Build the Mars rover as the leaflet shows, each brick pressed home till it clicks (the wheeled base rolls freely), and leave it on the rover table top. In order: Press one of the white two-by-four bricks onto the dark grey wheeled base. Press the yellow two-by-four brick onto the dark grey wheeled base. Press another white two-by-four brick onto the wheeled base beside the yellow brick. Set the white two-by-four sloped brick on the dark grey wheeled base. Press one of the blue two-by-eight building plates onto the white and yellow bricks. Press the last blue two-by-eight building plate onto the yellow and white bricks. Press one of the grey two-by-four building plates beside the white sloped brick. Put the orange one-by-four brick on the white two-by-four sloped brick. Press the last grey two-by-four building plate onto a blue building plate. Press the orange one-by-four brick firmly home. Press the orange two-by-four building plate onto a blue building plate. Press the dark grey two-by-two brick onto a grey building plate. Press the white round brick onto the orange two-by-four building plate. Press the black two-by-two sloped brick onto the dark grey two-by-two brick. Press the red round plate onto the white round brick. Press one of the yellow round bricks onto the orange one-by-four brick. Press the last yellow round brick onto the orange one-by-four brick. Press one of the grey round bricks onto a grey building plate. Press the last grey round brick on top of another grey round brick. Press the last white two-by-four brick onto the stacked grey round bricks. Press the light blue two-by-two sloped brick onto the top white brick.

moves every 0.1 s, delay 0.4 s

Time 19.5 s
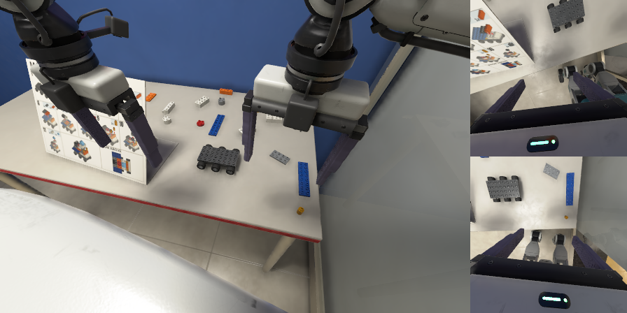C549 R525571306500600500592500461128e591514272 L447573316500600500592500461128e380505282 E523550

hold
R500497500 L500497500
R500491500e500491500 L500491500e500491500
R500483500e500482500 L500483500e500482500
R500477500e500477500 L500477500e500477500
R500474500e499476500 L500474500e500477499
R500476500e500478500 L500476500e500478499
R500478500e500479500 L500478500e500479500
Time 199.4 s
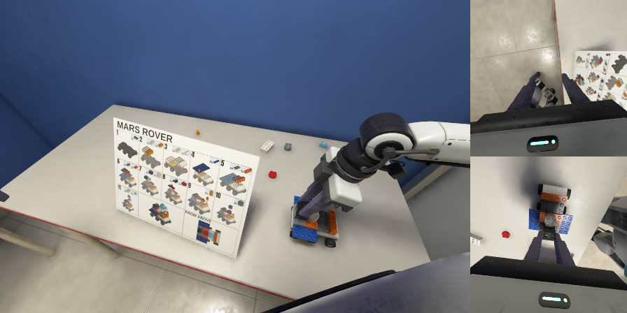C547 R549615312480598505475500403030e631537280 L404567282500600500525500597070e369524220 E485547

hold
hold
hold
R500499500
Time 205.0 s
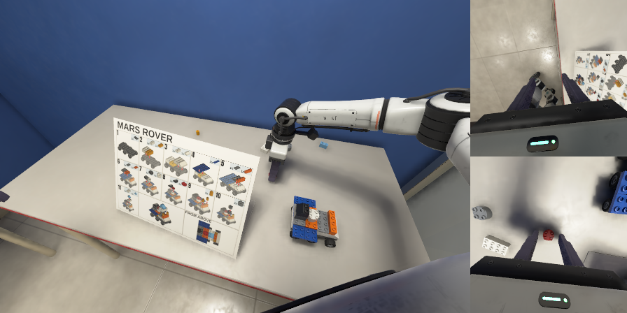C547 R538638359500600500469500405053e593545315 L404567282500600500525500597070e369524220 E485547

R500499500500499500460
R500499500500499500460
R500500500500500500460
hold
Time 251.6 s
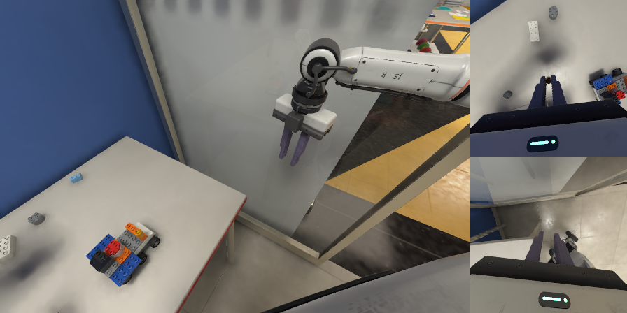C547 R540599342500600500571500429027e607531307 L375610271493599508579500562014e371536191 E485547

L548499529501530500500
L549500528500530499500
L547500527500529499500
L545500526500527499500
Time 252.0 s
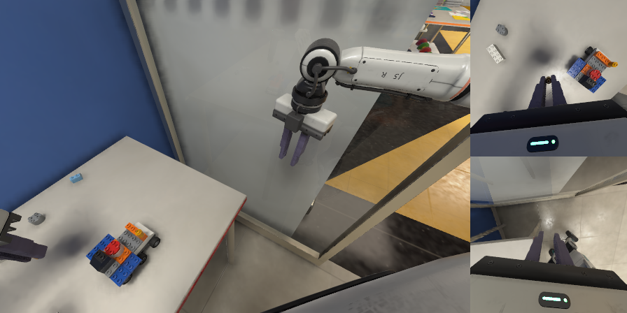C547 R540599342500600500571500429027e607530307 L397610283498599510598500521014e368537208 E485547

L539500522501523499500e512499539
L530500517501518500500
L516500510501510500500
L505500503
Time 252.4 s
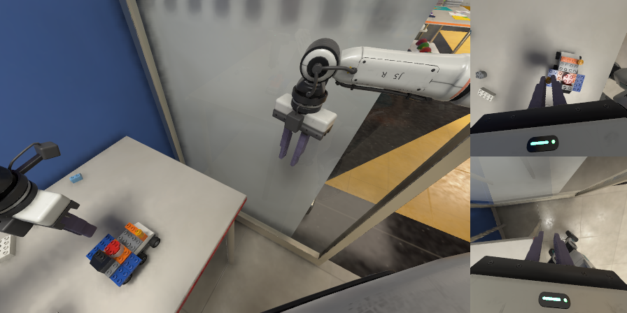C547 R540599342500600500571500429027e607530307 L418610296502600509597500476014e370538230 E485547

hold
hold
L500500500
hold
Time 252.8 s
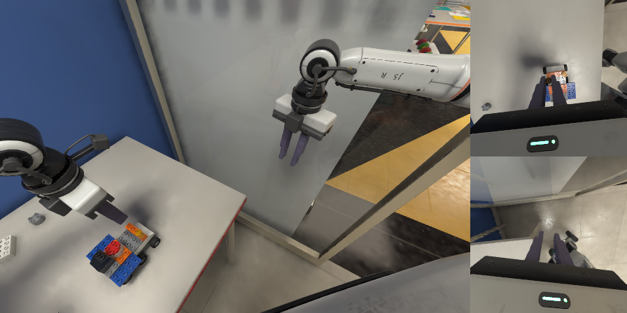C547 R540599342500600500571500429027e607531307 L430610303504600509587500451014e375538244 E485547

hold
L499503499
L499507499
L499513499
L499516499
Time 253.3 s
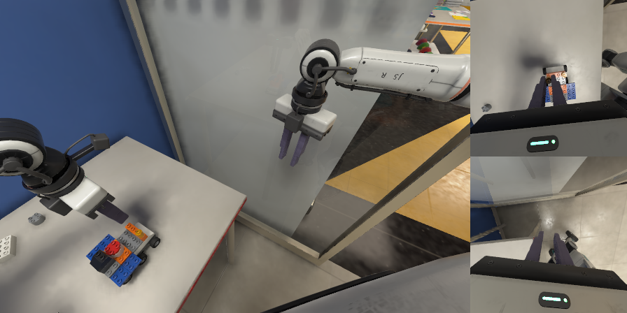C547 R540599342499600500571500429027e607531307 L431610303505599509587500451014e375538243 E485547

L500518500
L500517500
L500512500
L500506500
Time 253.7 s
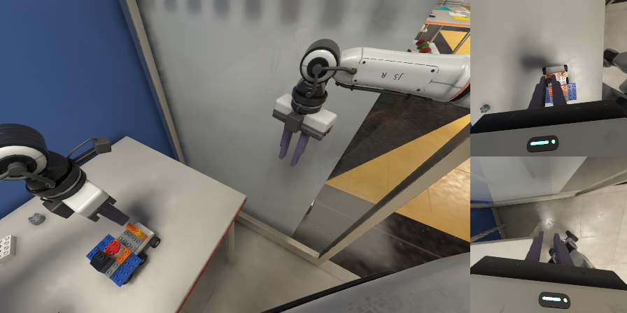C547 R540599342499600500571500429027e607531307 L430613303505599509587500451014e374540243 E485547

hold
L500501500
hold
hold
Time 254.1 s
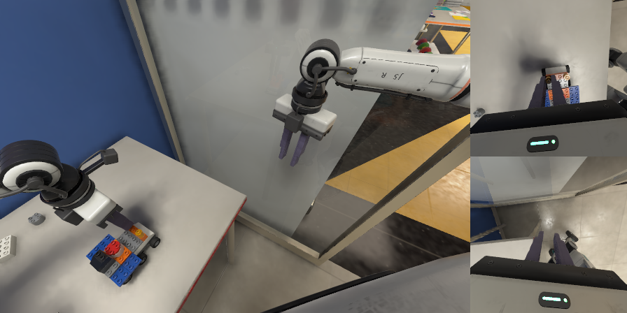C547 R540599342500600500571500429027e607531307 L430620303505599509587500451014e375543243 E485547

hold
L500498500
L500497500
L500497500
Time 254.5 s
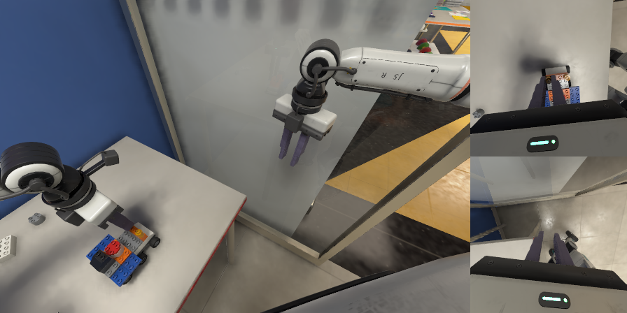C547 R540599342499600500571500429027e607531307 L430620303505599509587500451014e375543243 E485547

hold
L499502500
L499504500
L500505500
